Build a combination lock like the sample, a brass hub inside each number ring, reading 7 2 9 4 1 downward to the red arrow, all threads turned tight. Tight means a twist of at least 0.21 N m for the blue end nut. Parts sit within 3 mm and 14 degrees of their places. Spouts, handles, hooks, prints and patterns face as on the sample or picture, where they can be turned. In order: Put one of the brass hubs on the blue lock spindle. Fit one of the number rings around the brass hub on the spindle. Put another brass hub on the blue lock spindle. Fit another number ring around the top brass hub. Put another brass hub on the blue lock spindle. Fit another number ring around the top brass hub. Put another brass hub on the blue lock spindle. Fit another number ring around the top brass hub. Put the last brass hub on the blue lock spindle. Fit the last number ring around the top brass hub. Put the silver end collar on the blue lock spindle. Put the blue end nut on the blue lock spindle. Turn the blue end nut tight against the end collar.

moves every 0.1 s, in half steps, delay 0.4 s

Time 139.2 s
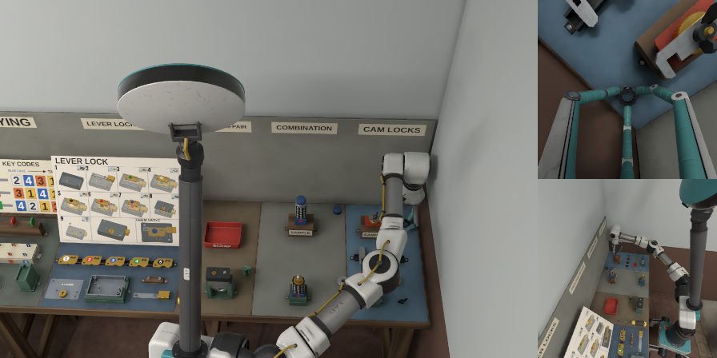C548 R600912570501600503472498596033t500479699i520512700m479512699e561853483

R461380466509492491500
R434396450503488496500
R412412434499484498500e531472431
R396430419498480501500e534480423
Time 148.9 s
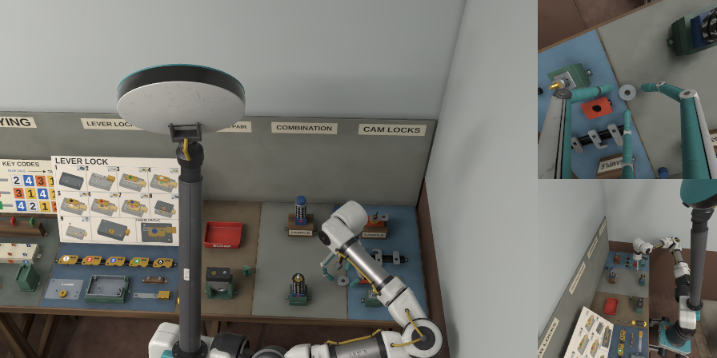C548 R544908515500600500440500580058t500464699i531518699m469518700e582855434

R497518499
R499520498t500504499i495497499m506497498
R497514499t500501500i499499500m501500500
R497508499
R497502499
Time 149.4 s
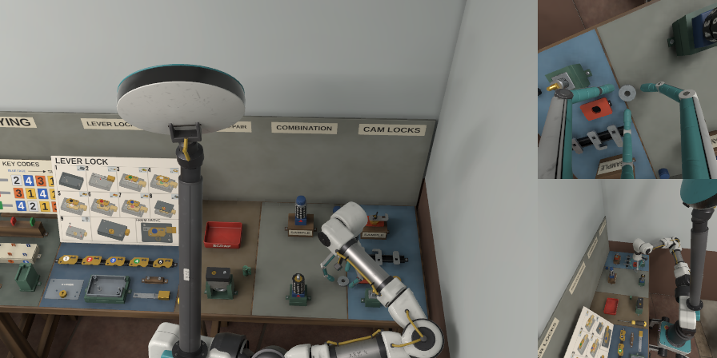C548 R544910516500600500440500580050t500469699i527516699m473515700e582856434

hold
hold
R497500499t500503500i498499500m503498500
Rt500505500i496498500m505497500
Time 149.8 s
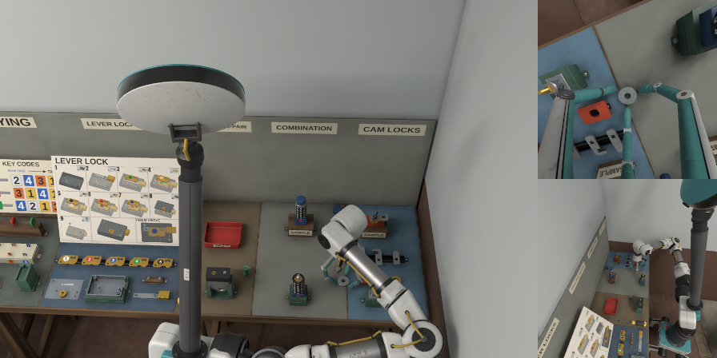C548 R544912516500600500440500580048t500470699i526515699m474515700e582857434

Rt500505500
Rt500505500i496498500m505497500
Rt500505500i496498500m505497500
Rt500505500m505497500
Rt500501500i496498500m505497500
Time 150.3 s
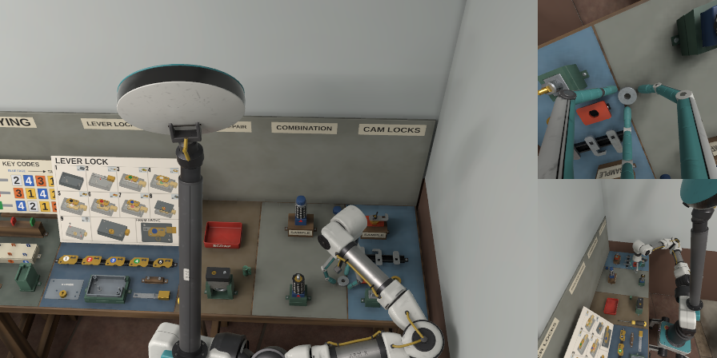C548 R544912516500600500440500580040t500474699i523513699m477513700e582857434

R498496496t500502499i498498499m504498498
R498486496t500506498i493495498m509495497
R496472495t500508497i492495497m509495496
R483442493t500507498i491495497m508495497
R465420488
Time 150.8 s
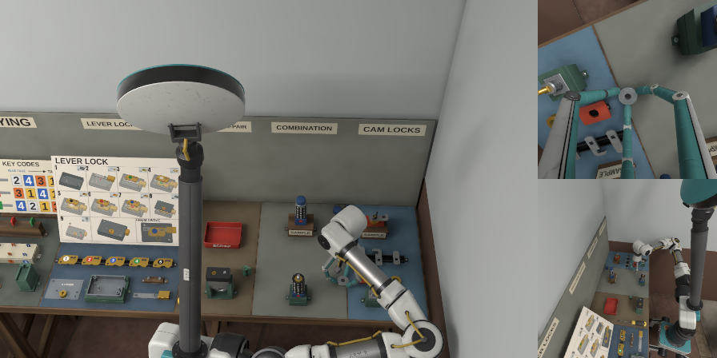C548 R544912516500600500440500580033t500478700i520512700m481511700e582857434

R443402479m508494498e488456517
R426396471e485446519
R414398464
R406402461
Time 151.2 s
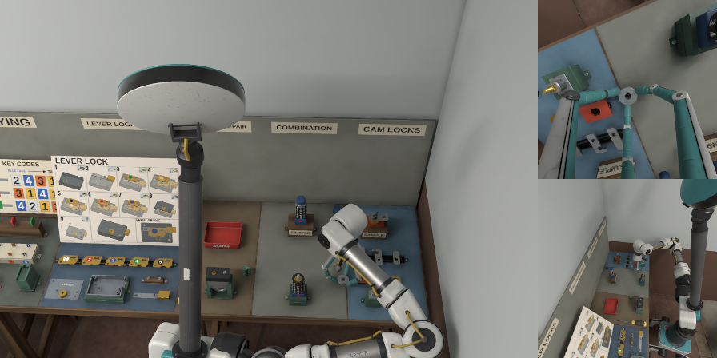C548 R542906515500600500440500580031t500479699i520511699m482511699e581855435

R400406459
R398412459
R400422459
R410436461
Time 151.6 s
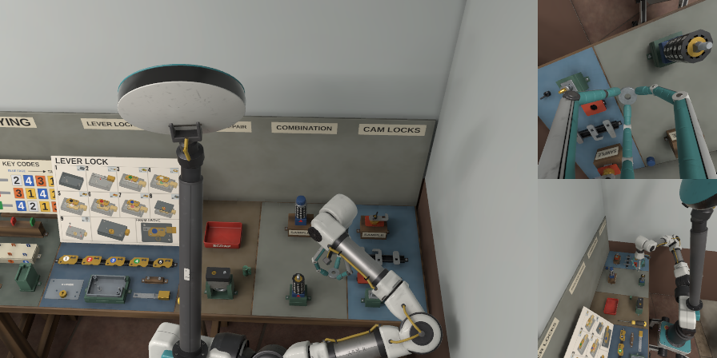C548 R532892511500600500440500580031t500479699i519511699m481511700e579846438

R430458470e479458512
R447482479
R469502486
R483516493
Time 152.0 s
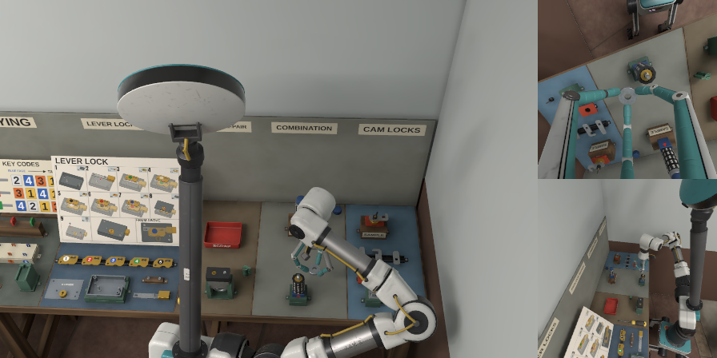C548 R515878504500600500440500580031t500479699i519511699m481511700e574836442

hold
R496508497
hold
hold
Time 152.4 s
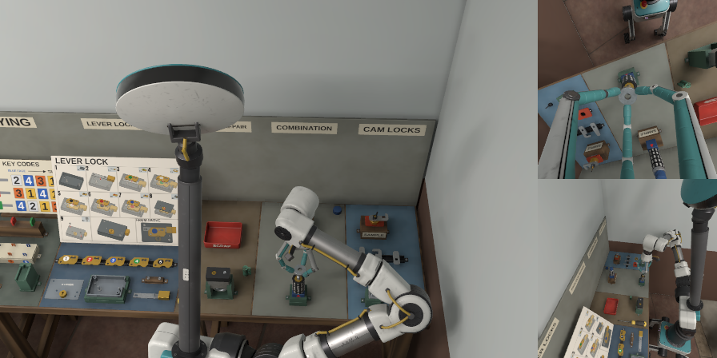C548 R509877502500600500440500580031t500479699i519511699m481511700e572832443

R497498499
hold
R497498499
R497502499499502498500
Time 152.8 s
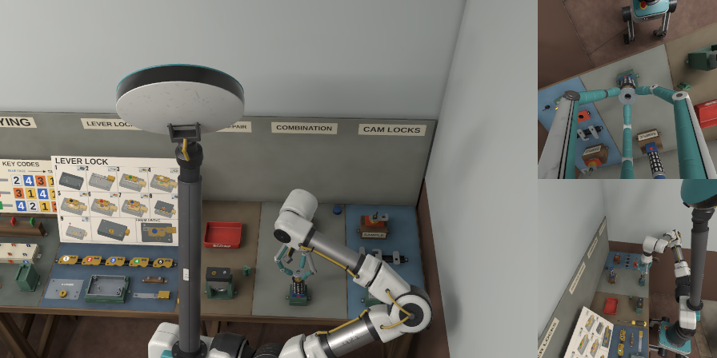C548 R509878502500600500440500580031t500479699i519511699m481511700e573833443

R498508501
R498512501498500496500
R497516499
R497518499
R496520497502500499500
R499520498
R499516498
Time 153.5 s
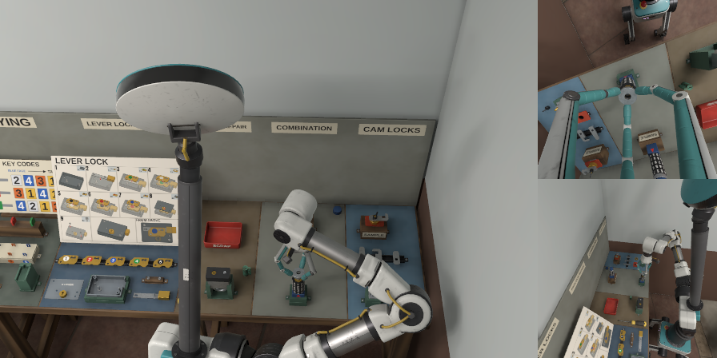C548 R509880502501600499440501580031t500479699i519511699m481511700e573833444

R499512498
R497508499
hold
hold
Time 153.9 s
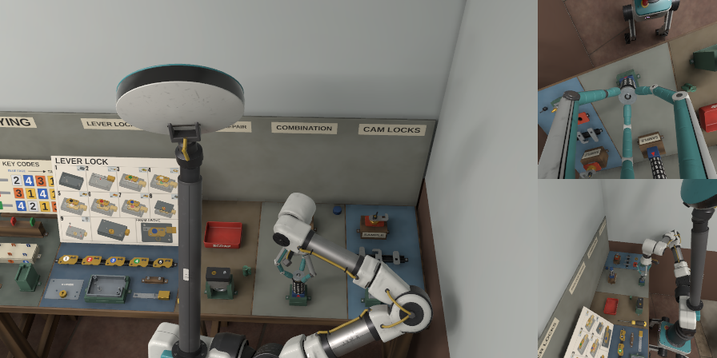C548 R509883502501600500440501580031t500479699i520511699m482511700e574835444

hold
hold
hold
hold
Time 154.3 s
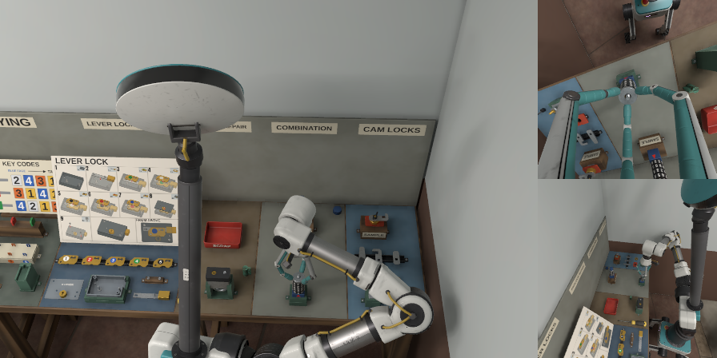C548 R509885502501600500440501580031t500479699i520511699m482510700e574835444

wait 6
R497498499500502500500t500504499i494496498m506496498
R497498499500504500500t500501500i498499500m502499500
Rt500499500i500501500m499500500
R497494499t500499500i501501500m499501500
R497482499t500499500i502501500m498501500
R501468506t500498500i502501500m498501500
R511454532500502500500t500496500i503502500m496502500
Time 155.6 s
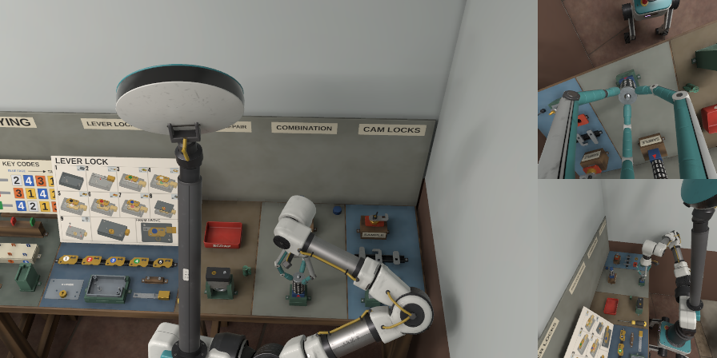C548 R509885502501600500442501581033t500477699i521512699m481511700e574835444

R526450563502504499500i502501500m496502500e487486524
R540458596504510500500i501501500e484488536
R549468619506514499500t500499500e483492544
R555478631509522500500t500499500e484500550
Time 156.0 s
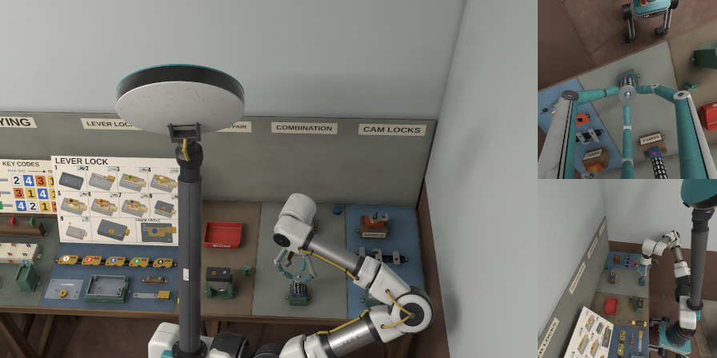C548 R510880504501600500442501582040t500474699i524513699m478513700e573834445

R557488637512526501500e483502553
R557496637513530500500
R559500636514532502500
R559506636516534501500
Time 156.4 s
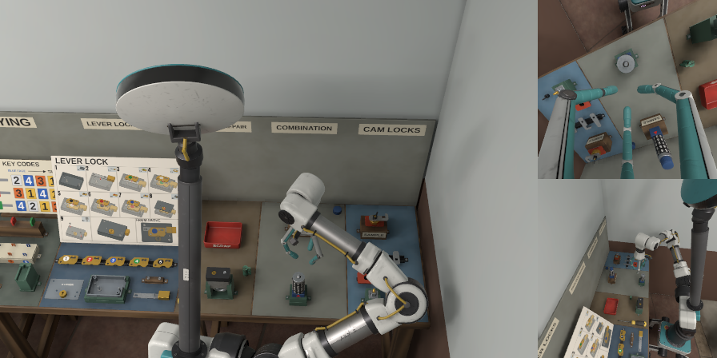C548 R517875520501600502448499585043t500472699i524514699m476514700e570832451

R557512637515534504500e480510554
R559516636515534504500
R557522635515534504500
R556530633515534504500
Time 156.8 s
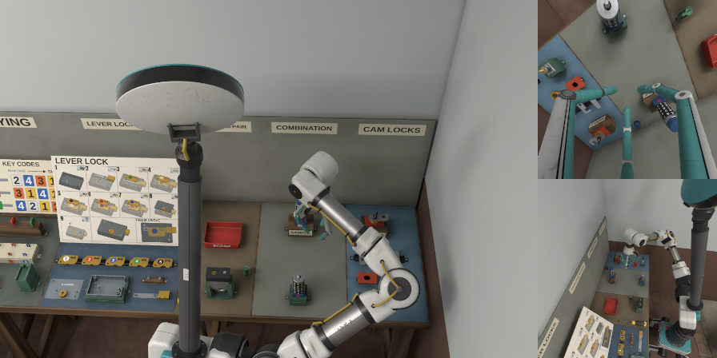C548 R526875542500600508463493592043t500472699i524514699m476514700e567832460

R557542630515532504500e474526561
R552558621516532506500e479530557
R546574609516530506500
R533588577513528505500
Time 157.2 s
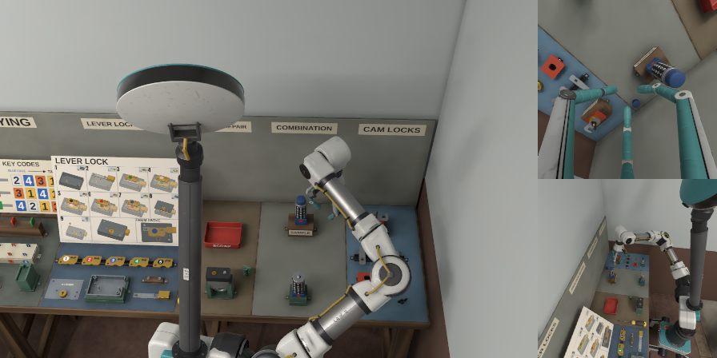C548 R537880567499599515483485597043t500472699i524514699m476514700e563834470

R519594549512524506500
R508580521511518504500
R503558505508512503500
R497534499
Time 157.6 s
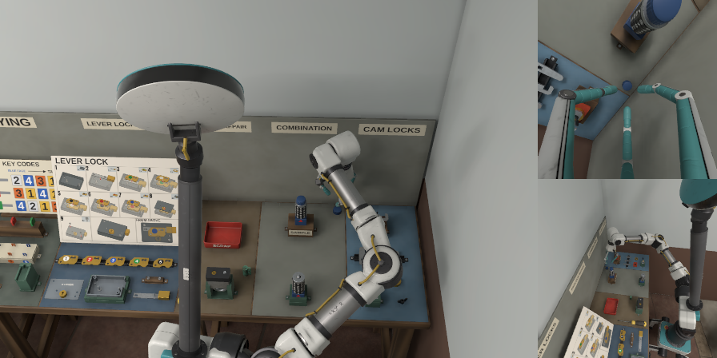C548 R544890583499598522497478598043t500472699i524514699m476514700e560839478

hold
R496504497
hold
hold
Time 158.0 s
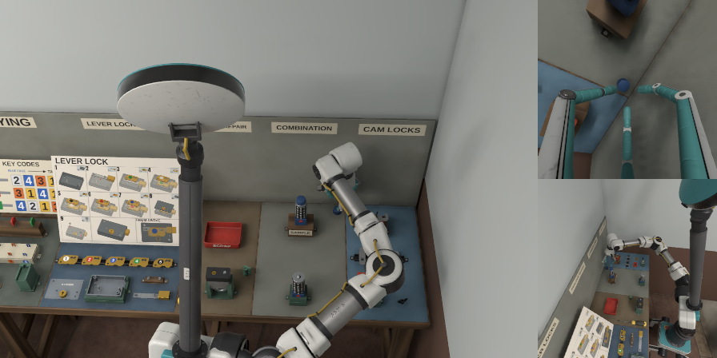C548 R545901586499597526506474596043t500472699i524514699m476514700e563844477

hold
R497500499t500502500i498499500m503498499
R498504501t500505500i496498500m505497499e496502506
R497510504i496498500m505498500e495504509
R495516504t500504500i496498500m504498500e495504509
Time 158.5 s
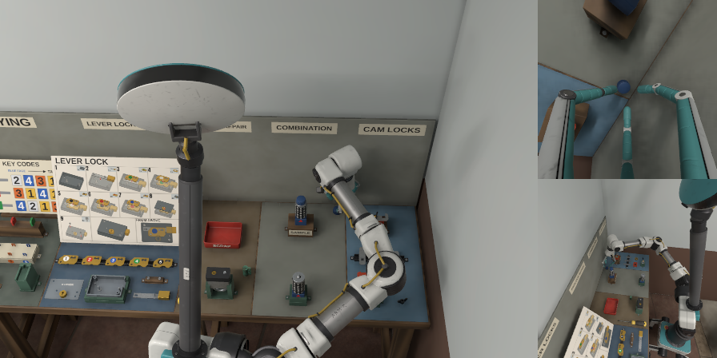C548 R545902586499597526506474596042t500472699i524514699m476513700e564845477

R495520504t500504500i496498500m504498500
R495522504t500504500i496498500m504498500
R497518504t500504500i496498500m504498500
R496514502t500504500i496498500m504498500
R496510500t500504500i497497500m504498500
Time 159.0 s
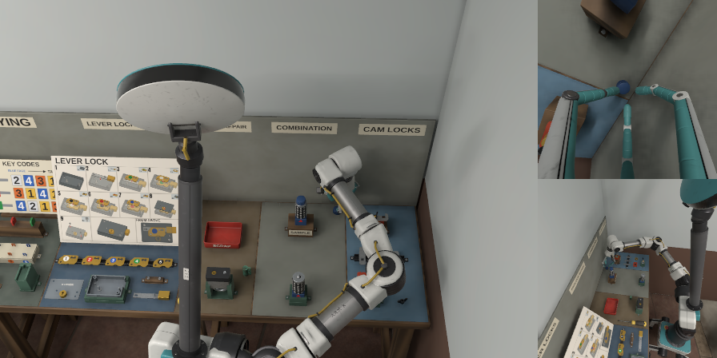C548 R545904586499597526506474596030t500479699i518511699m482510699e563845477

R497510499t500504500i497497500m504498500
Rt500504500i496498500m504498500
R499506498t500504500i496498500m504497500
R497504495t500504500i496498500m504497500
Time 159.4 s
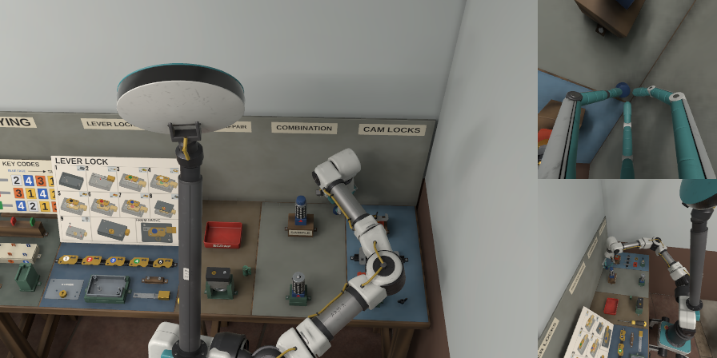C548 R545907587499597526506474596020t500483699i514509699m487508699e563846478

R496504491t500503500i496498500m504497500
R494502483t500503501i496498500m504498500
R492502475t500502501i496498500m504498500
R490500469t500502501i496498500
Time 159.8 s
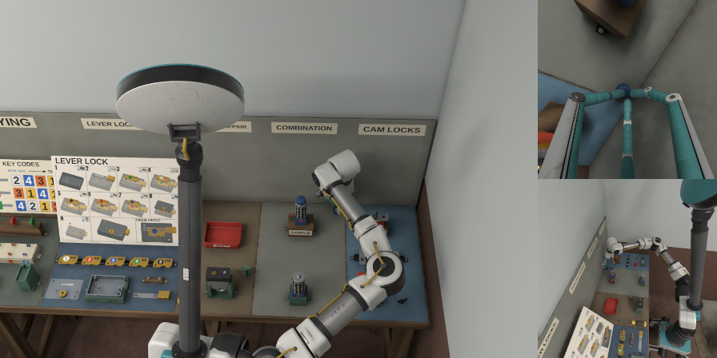C548 R545908587499597526506474596007t500490699i509505699m492504699e564847478

R490500465t500503501i496497500
R491500469t500502499i495496497m506495497
R493500477t500508497i489493495m512491495
R495498485t500511495i484490492m517488492
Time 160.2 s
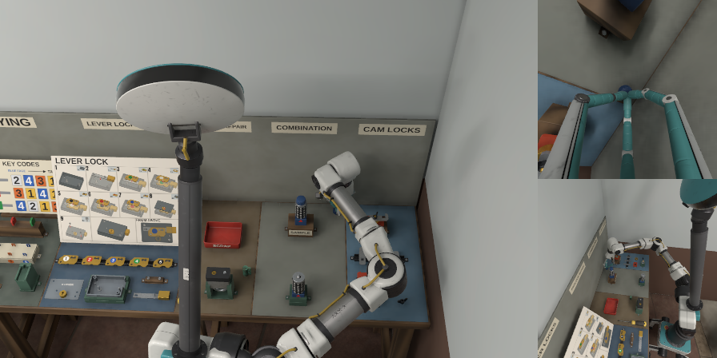C548 R544908585499596526506474596000t500495699i506504700m495504700e565847475

R497494493i484491493m516490493
R496484495
R496480497
hold
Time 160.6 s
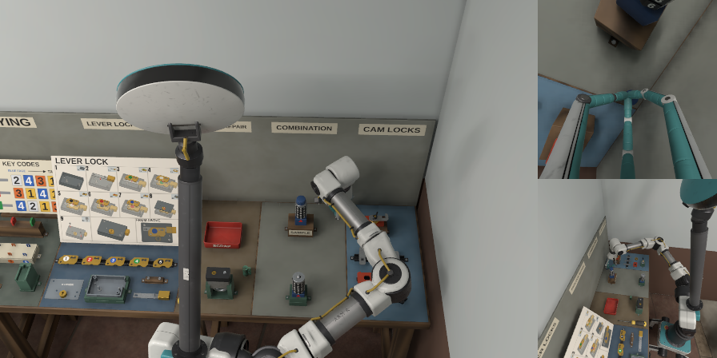C548 R543909580499596526506474596000t500495699i505502700m496503700e567847472

Rt500504499i493497498m507495498
hold
Rt500504499i493497498m506496498
Ri493497497m507496497
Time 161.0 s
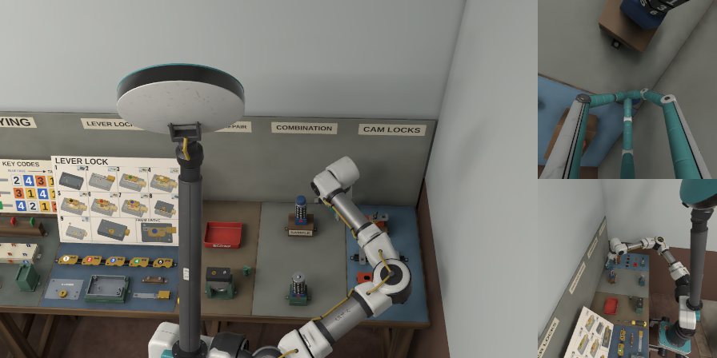C548 R543907580499597526506474596000t500495699i505502699m496503700e567847472

hold
R499494498t500504498i494497497m506496497
R499486503t500496499i501501498m499500498
R500476509t500483501i513508500m486508500
R502478523499500498500t500476501i521513500m477513500e479486526
R505486533496500497500t500479500i519512500m479512500e472492538
R506500530t500490500i510506500m489506500e475494535
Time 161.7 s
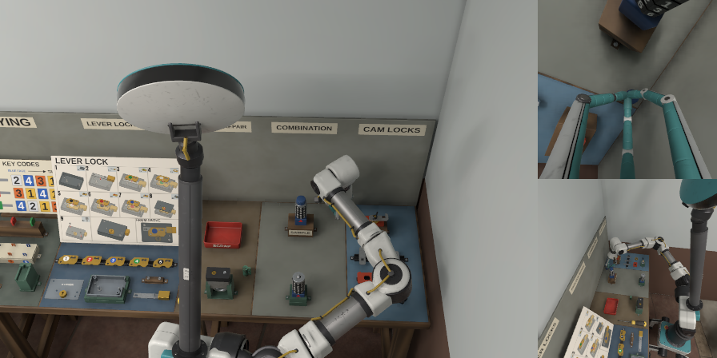C548 R543906580499597526506474596000t500494699i506503699m495503700e567847472

R503510521496502497500t500497500m497501500e483506528
R502510508498502496500i501500500
hold
hold
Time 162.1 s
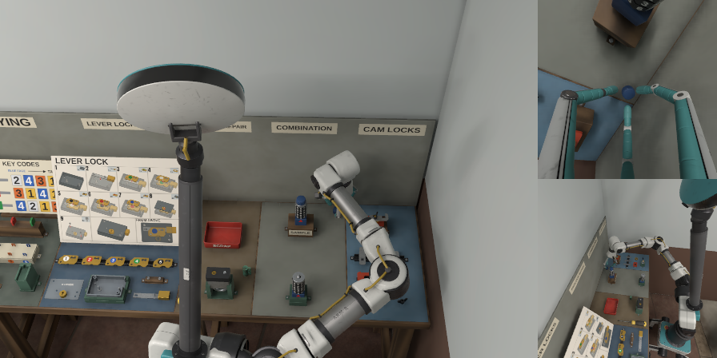C548 R544904584500597525506475597049t500469699i526515699m473516700e564845476

hold
R497508499496498500500t500503500i498499500m503498500
R498518501491498500500t500506500i496498500m505497500
R496528502487498500500
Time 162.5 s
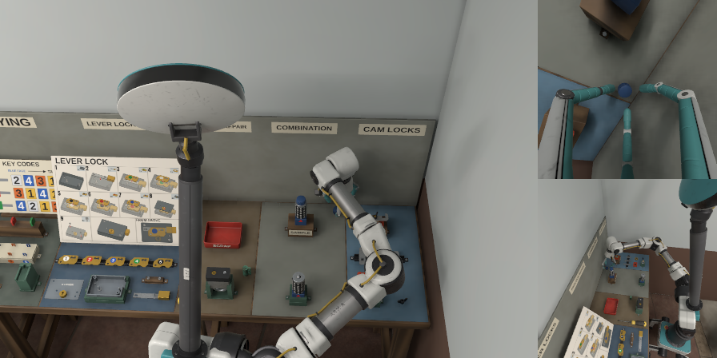C548 R545906586501597524507476597052t500468700i528516699m472516700e563845478

R496528502487500500500t500501500i499499500
R496520500t500506499i494496499m507496498
R497512499t500501500i498499500m501500500
R497506499
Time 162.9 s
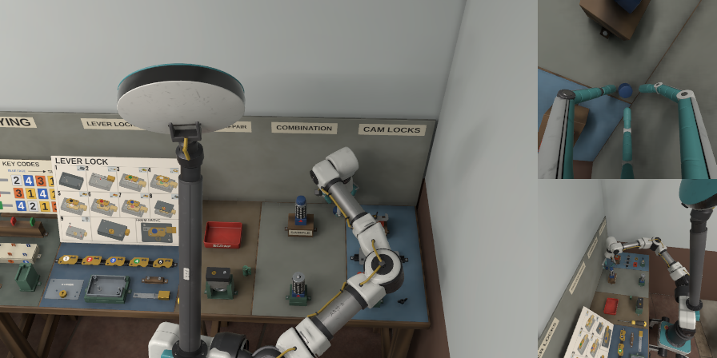C548 R545907586501598521506479598044t500472700i525515699m476514700e562846480

hold
hold
hold
R497500499t500505500i496498500m504497500
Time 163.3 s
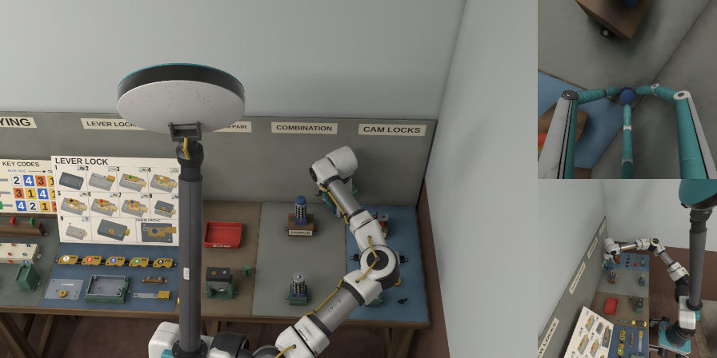C548 R545911586501599516506484598036t500476699i521512699m480512699e560847482

hold
R497502499t500505500i496498500m505497500
Rt500505500i497498500m505497500
Rt500505500i497498501m505497500
Rt500501500i500500501m500500499
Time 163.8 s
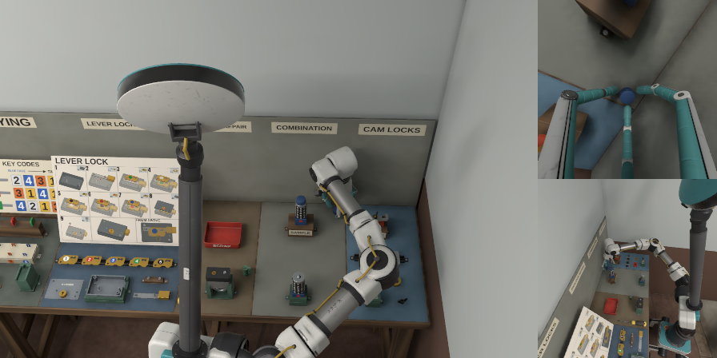C548 R544911586501599516506484598031t500478700i519511699m481511700e560847483

R497500499t500504498i495497498m506496497
Rt500508497i490494496m512493496
Rt500509497i490494496m512493496
R497496499500500500500t500508498
R497484499
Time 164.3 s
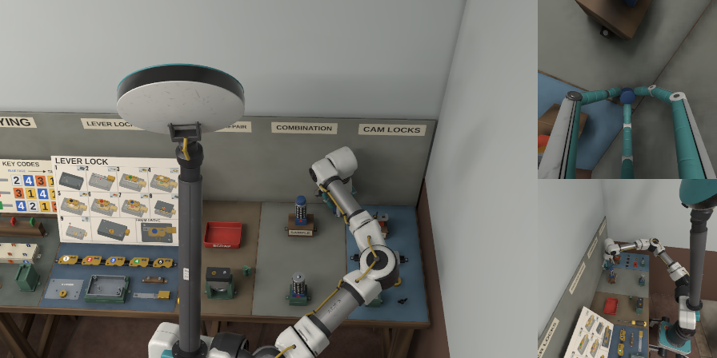C548 R544912586501599516506484598026t500481699i517510700m483509699e560847483

R499468498500498500500
R498450496500494500500
R497440495500488500500e488480503
R492442484500478500500e496480495
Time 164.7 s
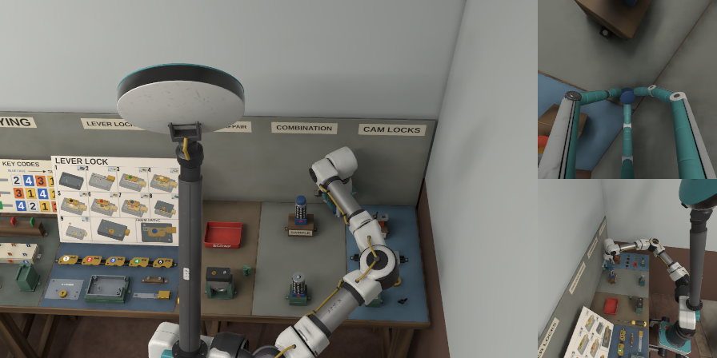C548 R544912586501599516506484599025t500481699i517510699m484509699e560847483

R487448469500464500500e507486483
R478454446500448500500e522492467
R472458429500432500500e532498456
R466458416500414500500e535502452
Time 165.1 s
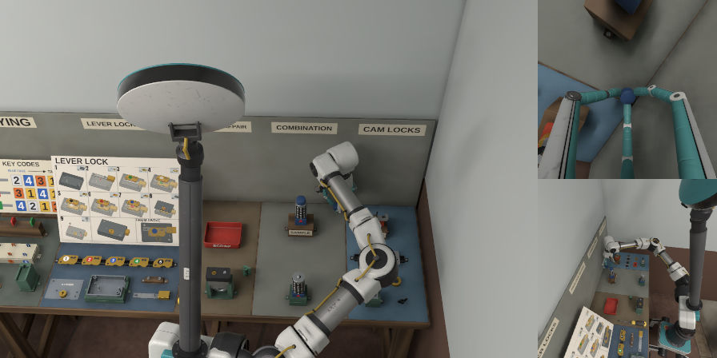C548 R544904585500599516501484599025t500481699i517510699m484509699e559844482

R463460409500400500500i489495496e535506452
R462460407500388500500e529508459
R461460406500382500500e525508464
R460460408500378500500e520506468
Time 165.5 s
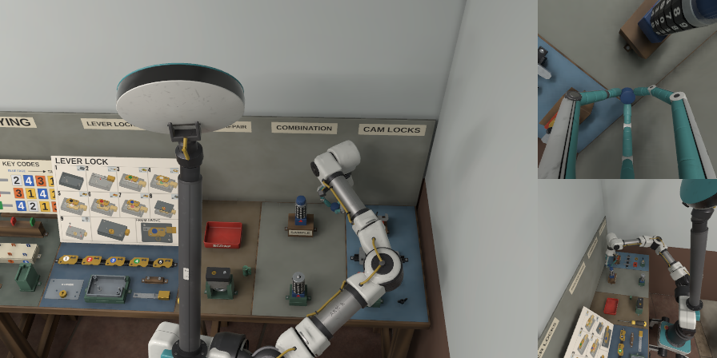C548 R540897576495599515469484594025t500481699i517510699m484509699e563842475

R459462406498376501500
R459462406498376501500
R457464407497376499500
R458464409500376500500e506500488
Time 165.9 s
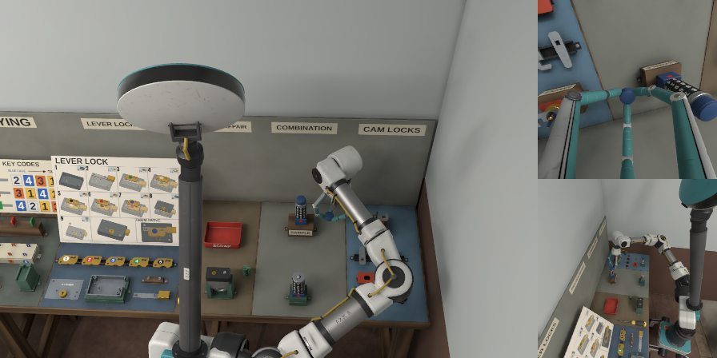C548 R534892561487599510420484558025t500481699i516510699m484509699e568843468

R457464407500376500500
R457464407500374500500e500482487
R455466406498374501500e497476486
R455466406498374501500e494464483
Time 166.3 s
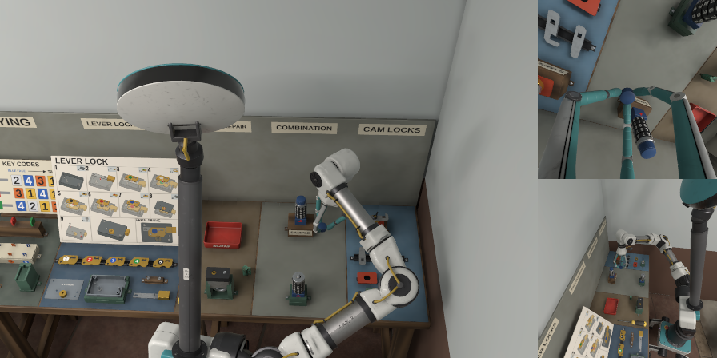C548 R527886545484599499402484488025t500481699i516510699m484509699e570844465

R454466405498376501500e495470485
R454468405500376500500e497480486
R454470405500376500500e496478487
R454470405500378500500e497474479
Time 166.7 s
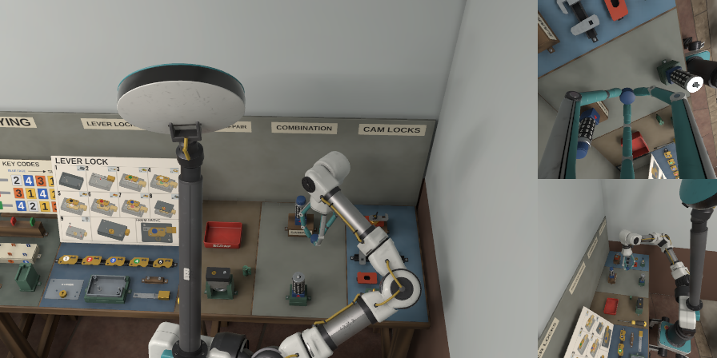C548 R521881531488599490426484435025t500481699i516510699m484509699e570840462

R455470406500382500500e497478484
R460476413497394499500e500488487
R466484425497406499500e503494488
R473498444498422501500e505502491
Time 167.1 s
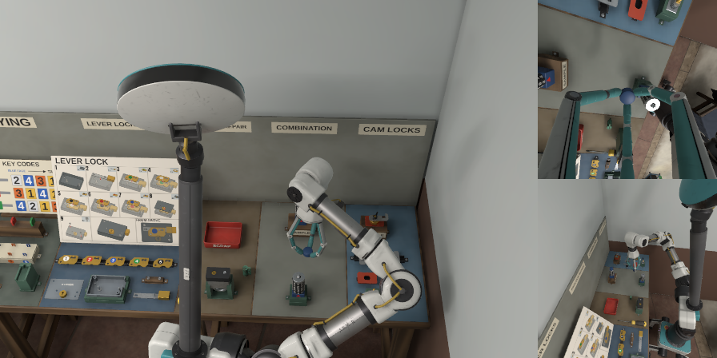C548 R515877516497599485483485403025t500481699i516510699m484509699e569835459

R482508462498436501500
R488516479498454501500
R493518490498470501500
R496512495500484500500
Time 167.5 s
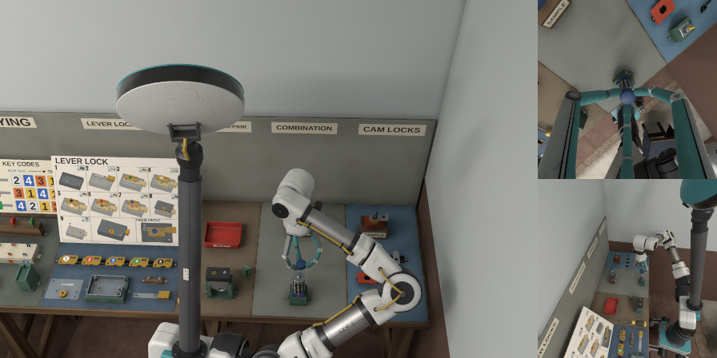C548 R509874503506599486539484409025t500481699i516510699m484509699e569833457

R496506497500492500500
hold
hold
Rt500507498m511495497
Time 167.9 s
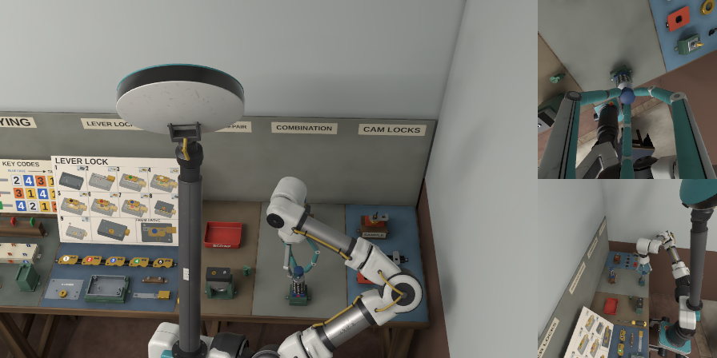C548 R508877502509599486554484418025t500481699i516510699m484509699e569834457

hold
hold
R499500498503500501500t500504499i493496497m508496497
R498504496504500503500
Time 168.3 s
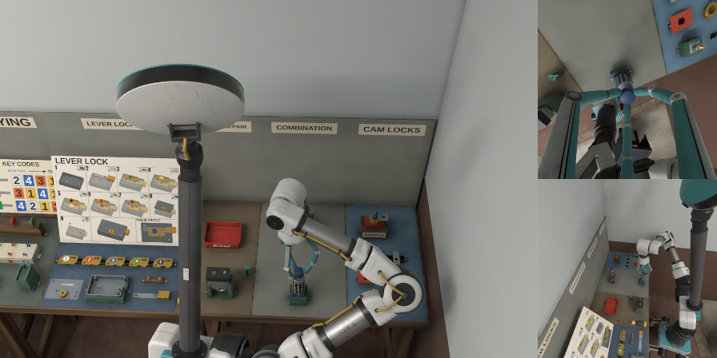C548 R508878502509599486555484418025t500481699i516510699m484509699e569835458

R498508496m508496498
R496512497
R497512499
R497512499
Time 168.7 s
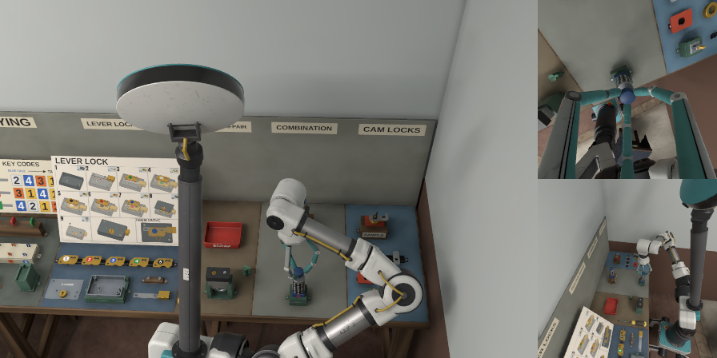C548 R509878502508599487555485418025t500481699i517510699m484509699e570835457

hold
R496504497500504500500
R497500499500520500500
R499498498502542499500
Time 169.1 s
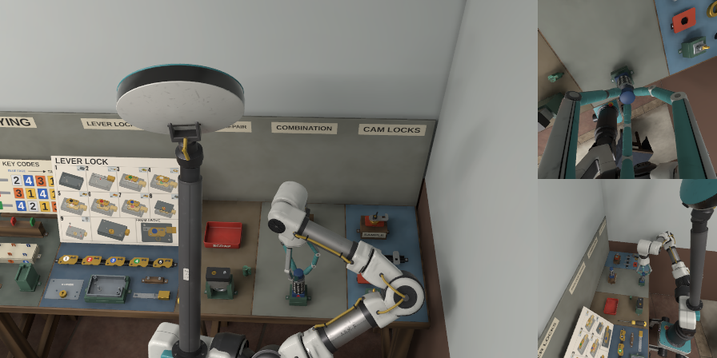C548 R509880502507599488555486418025t500481699i516510698m484509700e571836457

R500498500502580499500e511500472
R502498499502612499500i491498498m507494497
R504498498503636501500e514496451
R504498498502646499500
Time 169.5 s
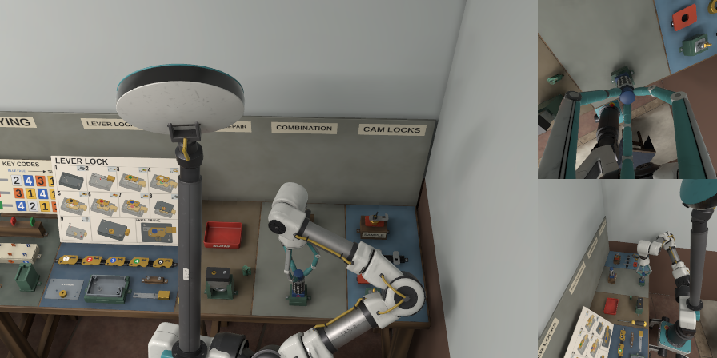C548 R508881502506599487544486412025t500481699i517509699m484510700e571837456

R503498496505652497500e516498441
R500498496506652495500
R499498494508652494500e517514456
R497498495507652492500
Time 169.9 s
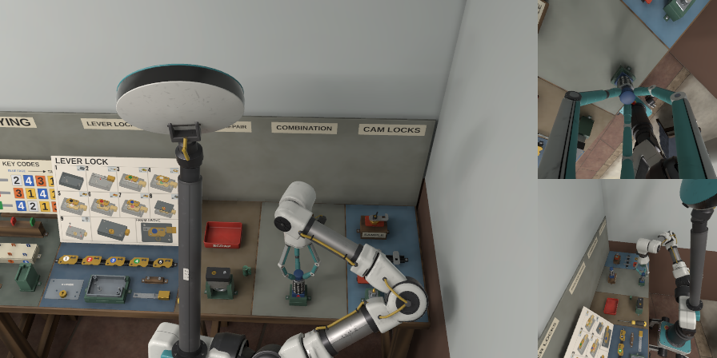C548 R509881502497599487486487402025t500481699i517510699m484509699e572836450

R497498495505654491500t500505499e511516481
R496498495503654488500e505508496
R494500496499654489500t500506499i491497498m508494498
R495500498499654489500i491497497
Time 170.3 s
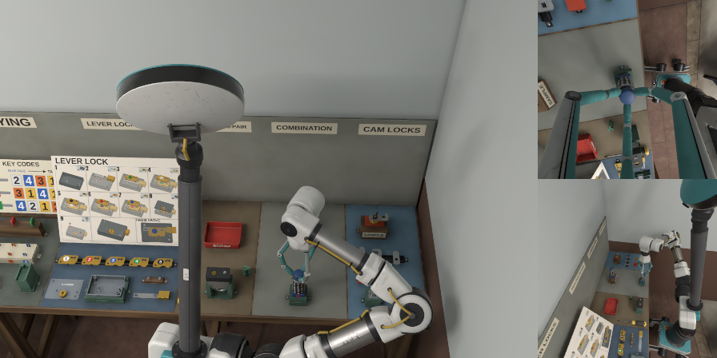C548 R509881502493600496413492452025t500481699i517510699m484509699e574836443

R495498498497654493500i490497497m509494497e496498511
R495500498497652493500t500507498i489496497m510493497
R497500499496652497500
R497500499497652499500t500508498m510494497e501504502
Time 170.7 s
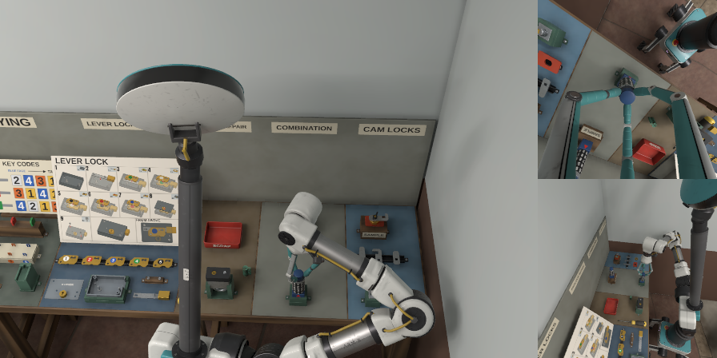C548 R509881502498600501405498532025t500481700i516510699m484509699e574835442

R498498496500654500500e504510500
R499500498500654500500
R496498497500654500500
R496500497500654500500e504510500
